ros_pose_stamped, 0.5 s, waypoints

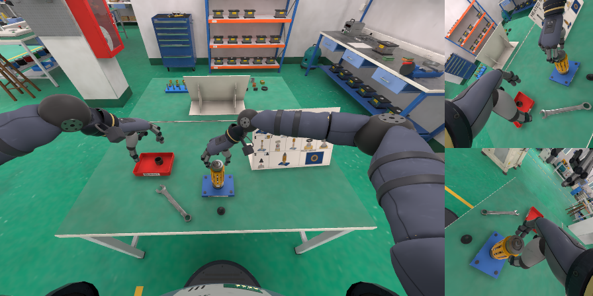R 498 19 183, 0 0 -100, -9 100 0, 53, tips 15 13 125, 24 81 126, 6 81 125, -10 40 66, -22 39 59. L 466 238 310, 0 0 -100, -87 49 0, 80, tips 15 1 125, 24 -94 126, 6 -94 125, -10 -41 67, -21 -39 60. Base. Head 0 48. Camera 129 -1 685, 67 0 -74, 0 -100 0
right_pose: {position: {x: 0.4976, y: 0.0189, z: 0.1833}, orientation: {x: 0.044, y: -0.999, z: 0.001, w: 0.002}}
right_gripper: {position: 0.0532}
right_thumb: {thumb_x: 0.0151, thumb_y: 0.0125, thumb_z: 0.1246}
right_index: {index_x: 0.0239, index_y: 0.0806, index_z: 0.1256}
right_middle: {middle_x: 0.0060, middle_y: 0.0808, middle_z: 0.1255}
right_ring: {ring_x: -0.0100, ring_y: 0.0399, ring_z: 0.0658}
right_little: {little_x: -0.0215, little_y: 0.0393, little_z: 0.0594}
left_pose: {position: {x: 0.4662, y: 0.2384, z: 0.3099}, orientation: {x: 0.503, y: -0.864, z: -0.001, w: 0.000}}
left_gripper: {position: 0.0805}
left_thumb: {thumb_x: 0.0153, thumb_y: 0.0012, thumb_z: 0.1245}
left_index: {index_x: 0.0242, index_y: -0.0942, index_z: 0.1258}
left_middle: {middle_x: 0.0064, middle_y: -0.0944, middle_z: 0.1252}
left_ring: {ring_x: -0.0097, ring_y: -0.0405, ring_z: 0.0665}
left_little: {little_x: -0.0210, little_y: -0.0387, little_z: 0.0599}
base: {forward: 0.0000, left: 0.0000, turn_left: 0.000}
head: {pan: 0.001, tilt: 0.837}

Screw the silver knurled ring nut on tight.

right_pose: {position: {x: 0.4969, y: 0.0195, z: 0.1821}, orientation: {x: 0.526, y: -0.851, z: -0.002, w: 0.003}}
right_gripper: {position: 0.0533}
right_thumb: {thumb_x: 0.0152, thumb_y: 0.0121, thumb_z: 0.1246}
right_index: {index_x: 0.0239, index_y: 0.0798, index_z: 0.1256}
right_middle: {middle_x: 0.0060, middle_y: 0.0805, middle_z: 0.1254}
right_ring: {ring_x: -0.0101, ring_y: 0.0398, ring_z: 0.0655}
right_little: {little_x: -0.0214, little_y: 0.0393, little_z: 0.0591}
left_pose: {position: {x: 0.4659, y: 0.2392, z: 0.3092}, orientation: {x: 0.503, y: -0.864, z: -0.001, w: 0.001}}
left_thumb: {thumb_x: 0.0154, thumb_y: 0.0011, thumb_z: 0.1246}
left_index: {index_x: 0.0242, index_y: -0.0944, index_z: 0.1258}
left_middle: {middle_x: 0.0063, middle_y: -0.0945, middle_z: 0.1252}
left_ring: {ring_x: -0.0097, ring_y: -0.0406, ring_z: 0.0666}
left_little: {little_x: -0.0212, little_y: -0.0391, little_z: 0.0595}
